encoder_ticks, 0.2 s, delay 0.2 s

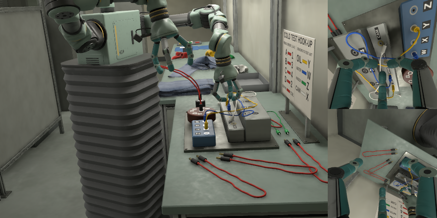R joints 127 54 -113 116 128 -99 -21, 476 -292 365, 26 -4 -97, -32 94 -13, 100, tips 0 -58 147, 50 29 147, -50 29 146. L joints 96 10 -111 82 116 -87 136, 556 33 163, 11 9 -99, -77 -62 -14, 24, tips 0 20 133, 17 -10 133, -18 -10 133. Torso joints 453. Base. Camera 971 -1270 561, -46 84 -29, 88 46 -8
3498,2667,759,3368,3510,922,1803,100,0,-58,147,50,29,147,-50,29,146,3139,2160,784,2980,3371,1052,3598,24,0,20,133,17,-10,133,-18,-10,133,453,0,0,2048

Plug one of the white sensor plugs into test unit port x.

3496,2666,759,3369,3507,923,1805,100,0,-58,147,50,29,147,-50,29,146,3193,2191,685,3056,3325,1191,3680,24,0,20,133,18,-10,133,-17,-10,133,455,0,0,2048
